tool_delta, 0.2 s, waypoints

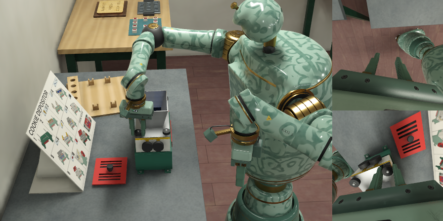R -123 959 1297, 0 100 0, -99 0 15, 27. L 175 798 881, 1 100 0, 25 0 97, 42. Base. Camera 1125, -1 56 83, 100 2 0

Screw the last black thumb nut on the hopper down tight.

R498499499500500555489 L500501500500500500500 B500500500
